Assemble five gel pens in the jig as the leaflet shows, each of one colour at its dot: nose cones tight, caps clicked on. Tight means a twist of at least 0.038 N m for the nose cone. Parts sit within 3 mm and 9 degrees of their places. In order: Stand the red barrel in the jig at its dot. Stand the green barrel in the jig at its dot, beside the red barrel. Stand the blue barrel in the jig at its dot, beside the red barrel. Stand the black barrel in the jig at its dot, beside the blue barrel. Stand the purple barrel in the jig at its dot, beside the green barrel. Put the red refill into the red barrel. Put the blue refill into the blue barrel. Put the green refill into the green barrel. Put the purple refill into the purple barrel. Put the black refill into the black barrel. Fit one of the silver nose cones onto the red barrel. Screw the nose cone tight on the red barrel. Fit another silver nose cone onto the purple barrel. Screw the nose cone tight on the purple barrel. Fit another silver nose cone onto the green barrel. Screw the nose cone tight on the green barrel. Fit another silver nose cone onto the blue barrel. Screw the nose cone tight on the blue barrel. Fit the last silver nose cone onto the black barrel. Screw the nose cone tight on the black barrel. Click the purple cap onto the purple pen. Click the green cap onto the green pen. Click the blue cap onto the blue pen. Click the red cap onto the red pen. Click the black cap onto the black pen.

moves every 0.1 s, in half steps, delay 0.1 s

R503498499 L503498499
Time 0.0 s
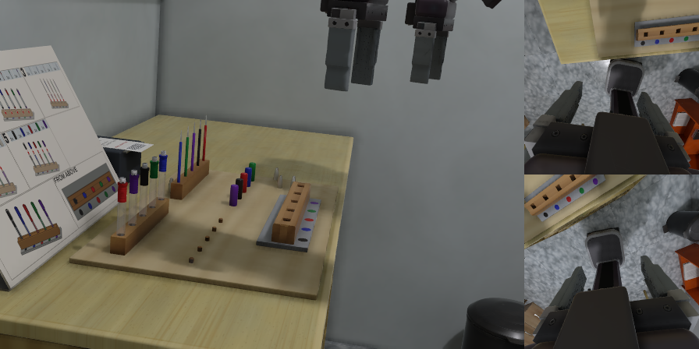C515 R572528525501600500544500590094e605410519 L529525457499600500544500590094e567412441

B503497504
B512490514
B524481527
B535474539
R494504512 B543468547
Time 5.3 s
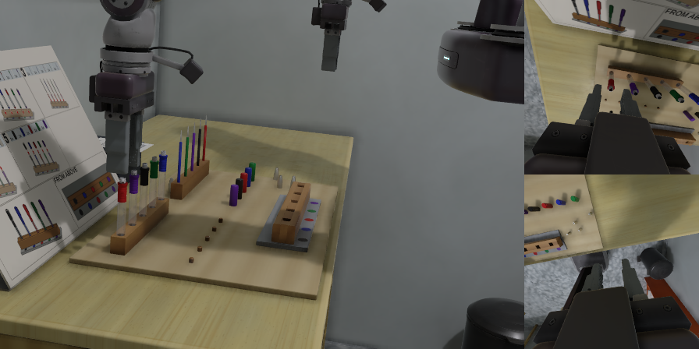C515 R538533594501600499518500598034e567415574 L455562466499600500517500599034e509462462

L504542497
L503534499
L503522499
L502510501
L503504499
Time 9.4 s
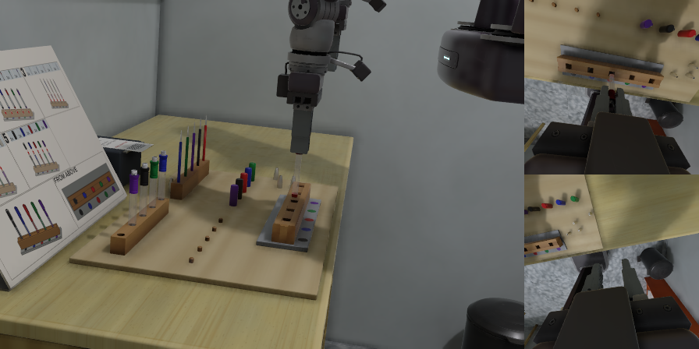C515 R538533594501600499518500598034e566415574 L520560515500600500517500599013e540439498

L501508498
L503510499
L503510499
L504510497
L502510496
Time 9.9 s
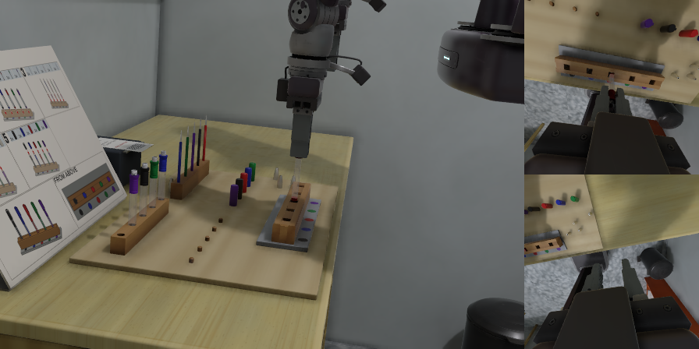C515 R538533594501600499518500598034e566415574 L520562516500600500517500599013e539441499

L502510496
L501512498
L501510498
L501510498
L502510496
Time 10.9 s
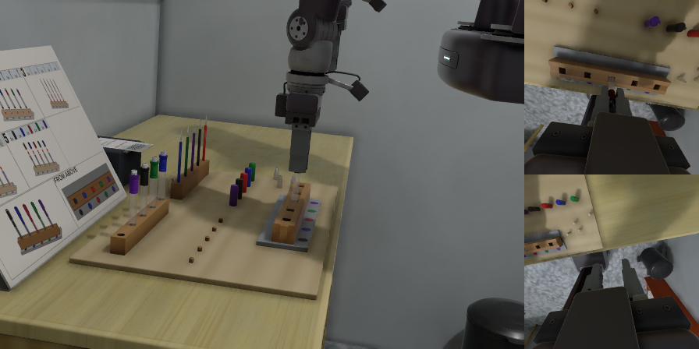C515 R538533594501600499518500598034e566415574 L520568515500600501517499599013e537446500

hold
hold
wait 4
L499500497500500500521
hold
L502498496
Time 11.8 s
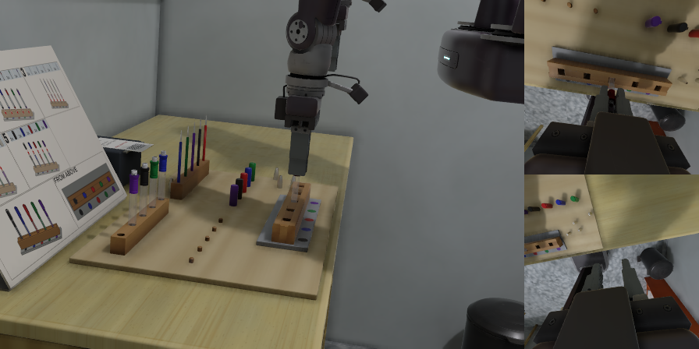C515 R538533594501600499518500598034e566415574 L520569515500600501517499599034e536447500

hold
L501492498
L501478498
L495462497
L487450495
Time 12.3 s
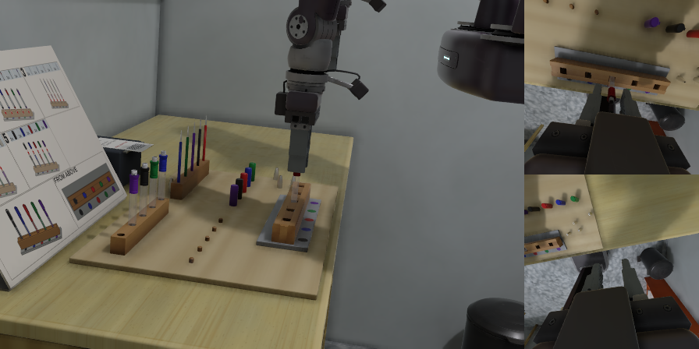C515 R538533594501600499518501598034e566415574 L519565515500600501517499599034e537443499

L471450490
L449456485
L431466481
L415478477
L408488473
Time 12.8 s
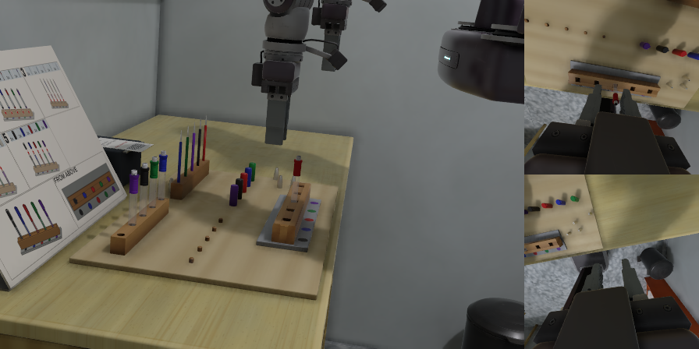C515 R538533594501600499518501598034e566415574 L505555511500600501517499599034e533438491

L402492472
L400492471
L398494470
L402494472
L402494472
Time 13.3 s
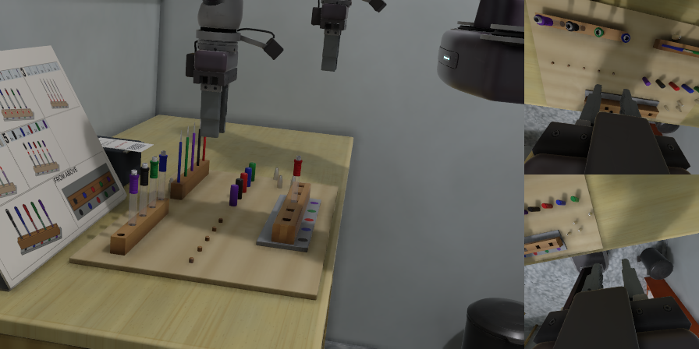C515 R538533594501600499518500598034e567415574 L478553505500600500517500599034e522447485

L412500475
L430510480
L451516486
L474518493
L490516497
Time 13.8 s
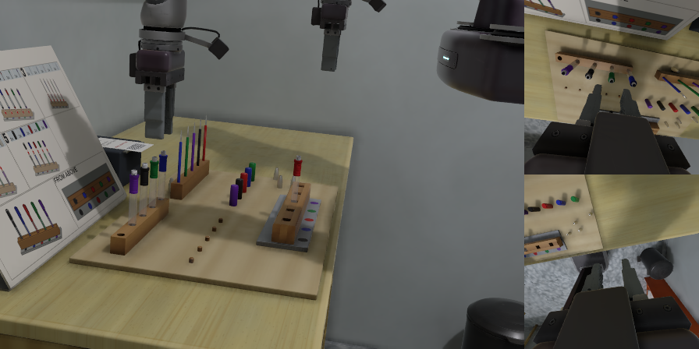C515 R538533594501600499518500598034e567415574 L461555500500600500517500599034e514459481

hold
hold
hold
hold
L503514499
L503530499
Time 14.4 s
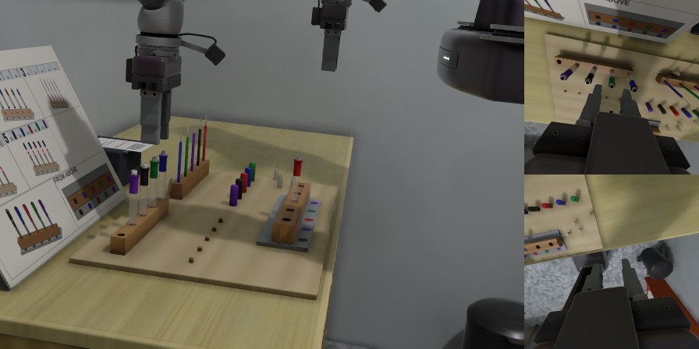C515 R538533594501600499518500598034e567415574 L461557500499600500517500599034e514460481

L504542497
L504546497
L504544497
L501534498
L503522499
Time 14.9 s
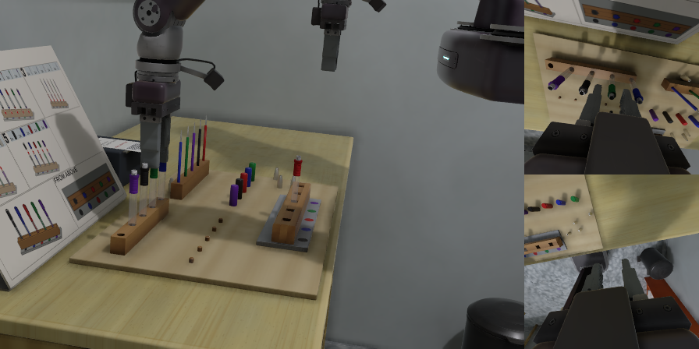C515 R538533594501600499518500598034e567415574 L461568500500600500517500599034e512469482

L503512499
hold
hold
L501498498500500500466
hold
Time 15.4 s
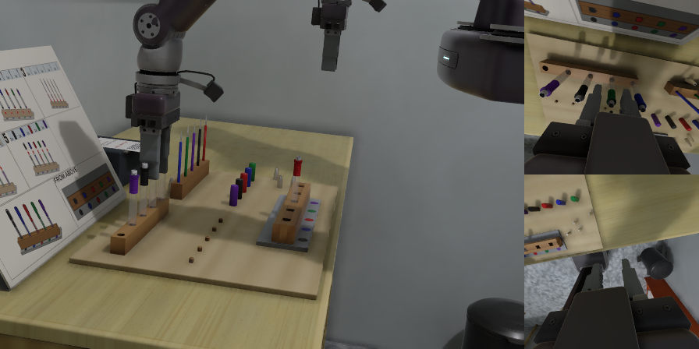C515 R538533594501600499518500598034e567415574 L461571500500600500517500599034e512471482

hold
hold
hold
hold
L503482499
L503464499
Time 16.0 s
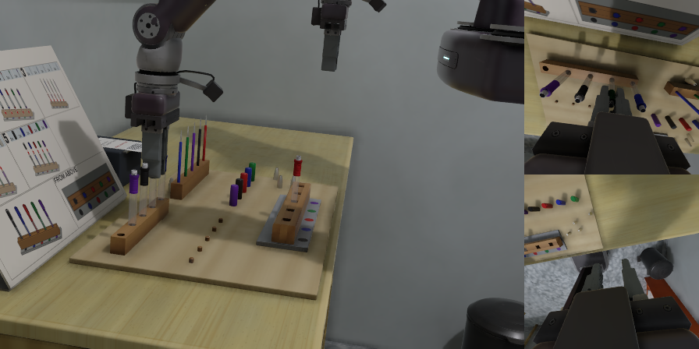C515 R538533594501600499518500598034e567415574 L461569500500600500517500599013e512470482

L503440499
L506424501
L519426507
L533442515
L553464523
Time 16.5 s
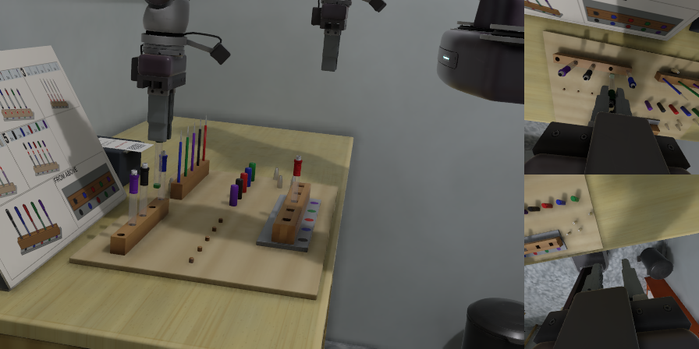C515 R538533594501600499518500598034e567415574 L465554502499600500517500599013e516455482

L570478529
L585492537
L595502542
L601508545
L601510545
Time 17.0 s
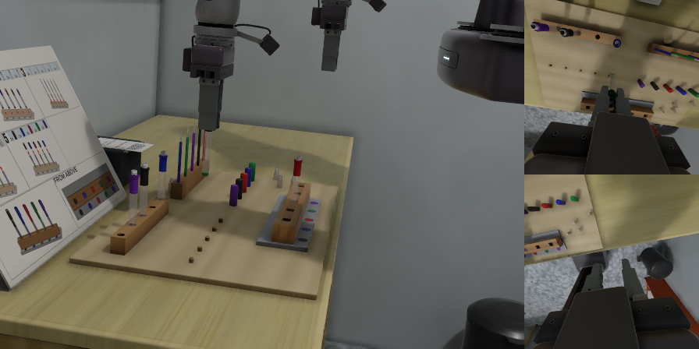C515 R538533594501600499518500598034e566415574 L487552512499600500517500599013e527444489

L602510543
L602510543
L600510542
L595510542
L583512536
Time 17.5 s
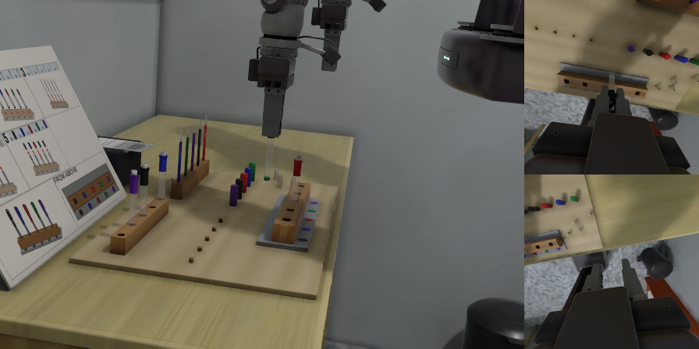C515 R538533594501600499518500598034e566415574 L512555524499600500517500599013e539439499

L567516527
L541518516
L519518507
L506510501
hold
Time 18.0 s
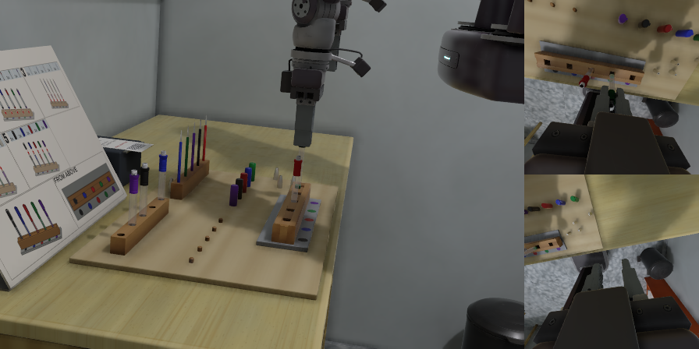C515 R538533594501600499518500598034e566415574 L522560528500600500517500599013e543442504

hold
hold
L503500499
L501506498
L501510498
L502510496
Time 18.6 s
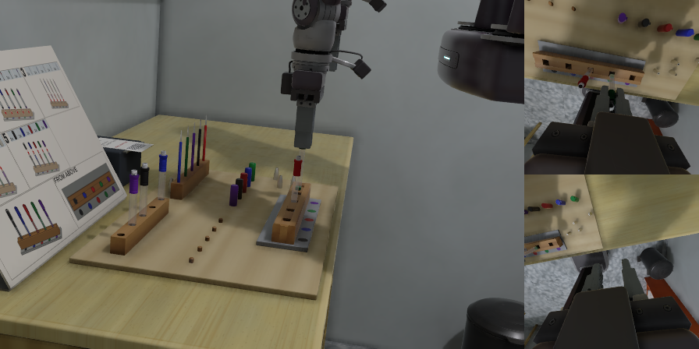C515 R538533594501600499518500598034e566415574 L522561528500600500517500599013e543443504

L502510496
L502510496
L504510497
L503510499
L501510498
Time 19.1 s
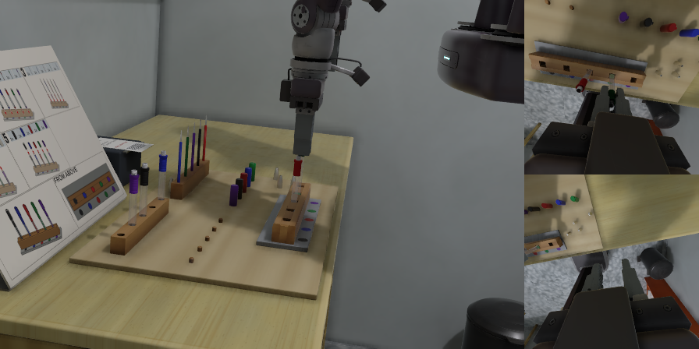C515 R538533594501600499518500598034e566415574 L522564528500600500517500599013e542445505

L502510496
L502510496
L501510498
L503510499
L504510497
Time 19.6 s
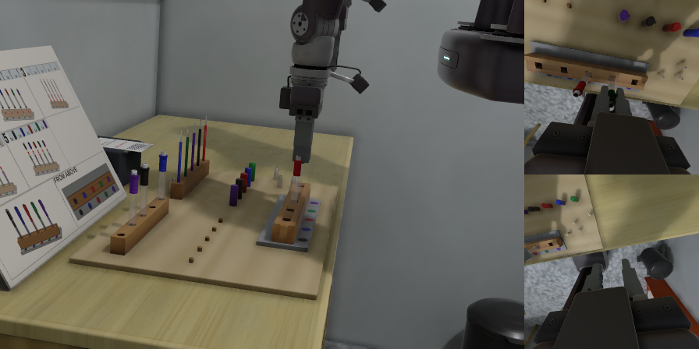C515 R538533594501600499518500598034e566415574 L522567528500600500517500599013e541448506

L502510496
L502508496
hold
hold
hold
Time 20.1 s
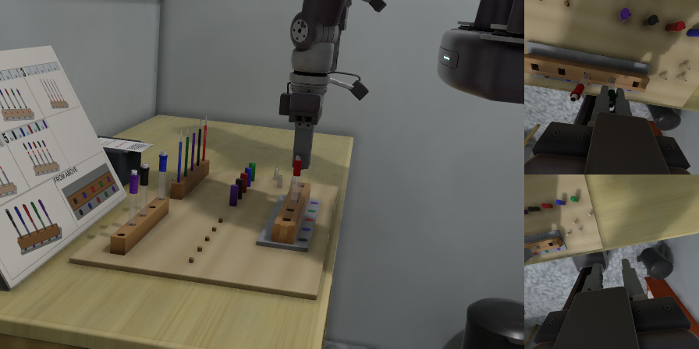C515 R538533594501600499518500598034e566415574 L522569528500600501517499599013e541449507

L501498498499500502521
hold
L501498498500500500500
hold
L501490498
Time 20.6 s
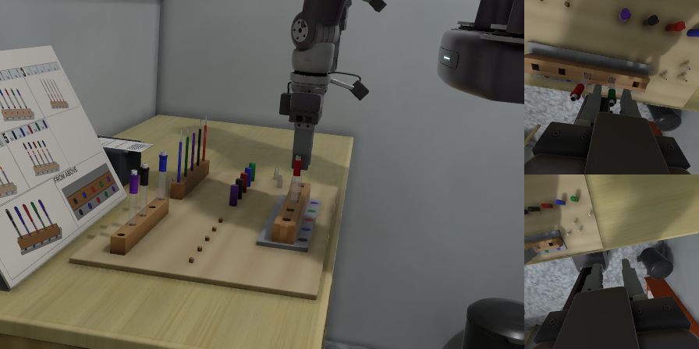C515 R538533594501600499518500598034e566415574 L522569528500600500517500598034e541449507

L501474498
L496458498
L491444495
L476442490
L456452484
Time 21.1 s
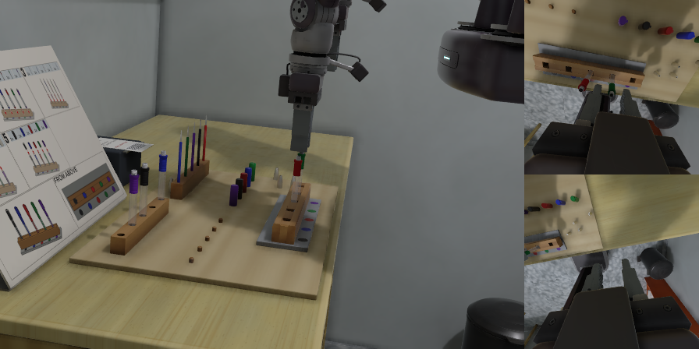C515 R538533594501600499518501598034e566415574 L519558527499600500517500599034e542441503

L434466480
L416480475
L405490471
L401498470
L399500469
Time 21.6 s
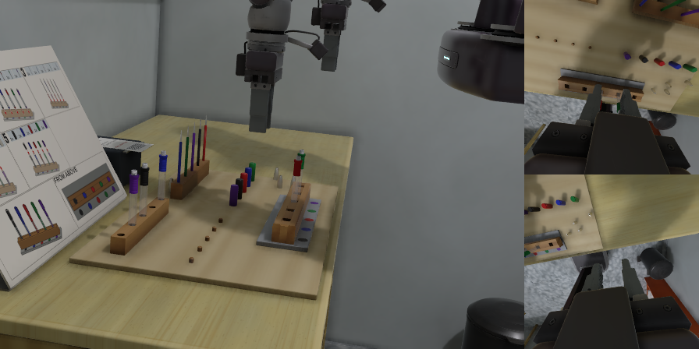C515 R538533594501600499518500598034e566415574 L497553521500600500517500599034e532443495

L397500468
L399500469
L401502470
L411504472
L426508478
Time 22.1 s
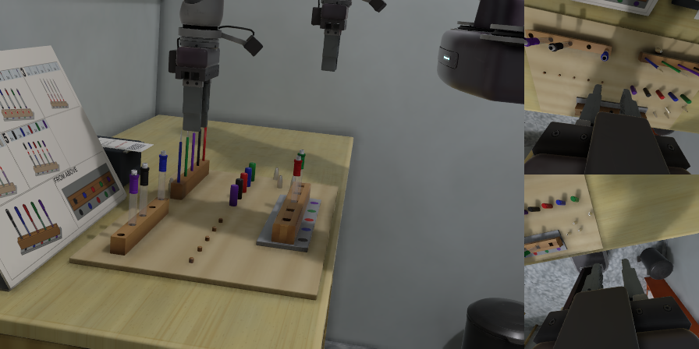C515 R538533594501600499518500598034e567415574 L471553514500600500517500599034e520455489

L447510484
L473514491
L491514495
hold
hold
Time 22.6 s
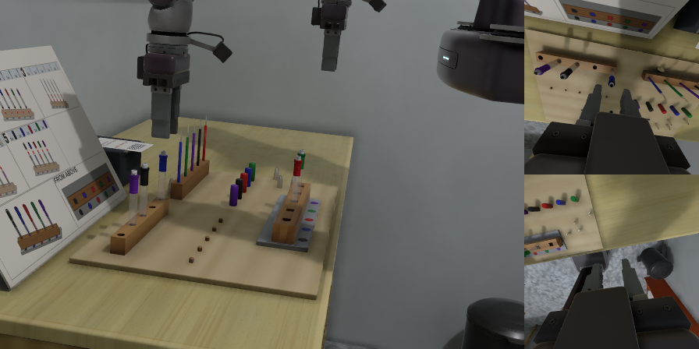C515 R538533594501600499518500598034e567415574 L463556512500600500517500599034e516462488

hold
L501514498
L502530496
L504542497
L504546497
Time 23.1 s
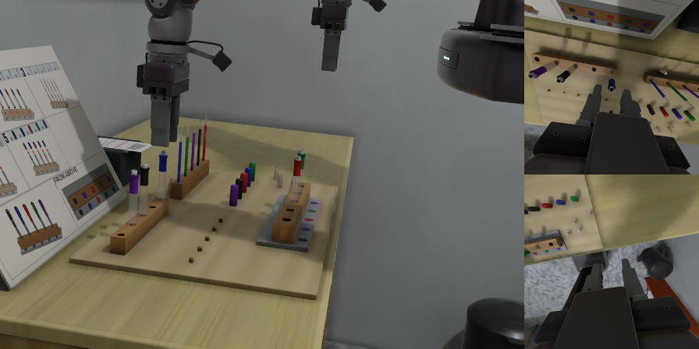C515 R538533594501600499518500598034e567415574 L463562512500600500517500599034e515466488

L504542497
L503532499
L501522498
L501512498
L501504498
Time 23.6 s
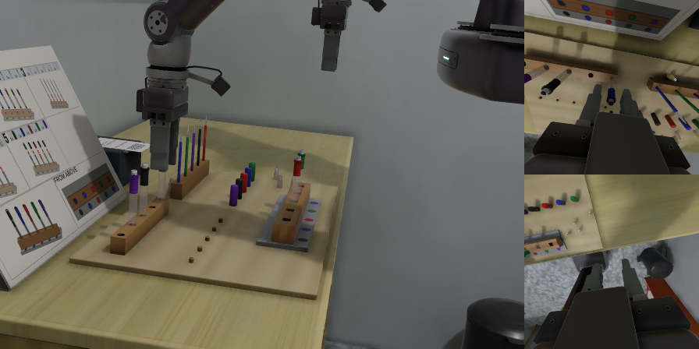C515 R538533594501600499518500598034e567415574 L463570512500600500517500599034e515473488

hold
hold
L504498497502500501466
hold
L502498496500500500500
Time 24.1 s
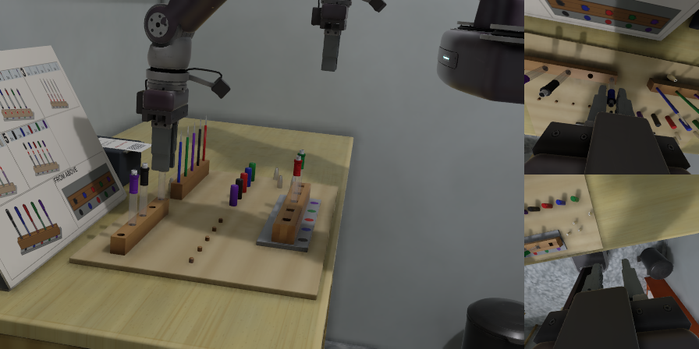C515 R538533594501600499518500598034e567415574 L463570512499600500517500599013e515473488

hold
hold
hold
L503482499
L503464499
L503438499
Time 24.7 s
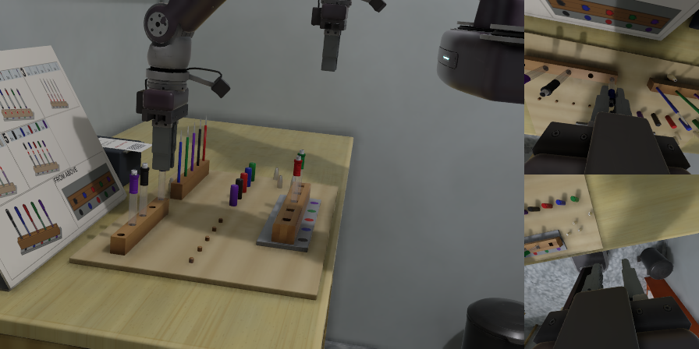C515 R538533594501600499518500598034e567415574 L463568512499600500517500599013e515470488

L506424496
L521428495
L538444492
L559464490
L577480486
